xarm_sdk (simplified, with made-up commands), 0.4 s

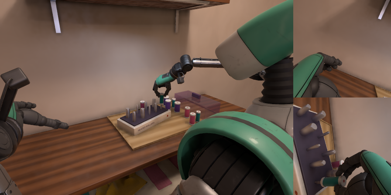R 613 -153 146, 28 -26 -92, 76 64 4, 14, tips 15 33 124, 24 62 125, 6 63 125, -10 42 56, -22 41 51. L 450 409 260, 49 -73 -48, -87 -43 -24, 96, tips 15 12 123, 21 -106 124, 4 -106 125, -13 -107 122, -28 -104 102. Base. Camera -8 452 452, 73 -59 -35, -63 -78 -1
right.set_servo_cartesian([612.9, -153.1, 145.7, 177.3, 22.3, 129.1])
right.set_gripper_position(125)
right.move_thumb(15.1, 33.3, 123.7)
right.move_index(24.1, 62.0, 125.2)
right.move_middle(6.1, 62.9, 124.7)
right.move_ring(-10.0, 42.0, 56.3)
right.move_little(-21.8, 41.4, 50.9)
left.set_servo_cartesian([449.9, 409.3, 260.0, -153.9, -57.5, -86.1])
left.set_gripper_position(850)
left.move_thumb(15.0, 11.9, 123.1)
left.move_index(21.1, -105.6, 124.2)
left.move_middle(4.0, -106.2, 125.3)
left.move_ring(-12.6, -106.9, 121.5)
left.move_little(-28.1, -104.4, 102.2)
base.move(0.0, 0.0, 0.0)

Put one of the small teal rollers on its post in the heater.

right.set_servo_cartesian([612.8, -152.7, 115.8, 177.2, 22.4, 129.2])
right.set_gripper_position(0)
right.move_thumb(15.6, 44.6, 120.4)
right.move_index(22.7, 56.0, 123.1)
right.move_middle(5.9, 57.5, 122.7)
right.move_ring(-10.5, 41.5, 56.9)
right.move_little(-21.1, 40.6, 51.5)
left.set_servo_cartesian([449.8, 409.3, 260.0, -153.8, -57.5, -86.2])
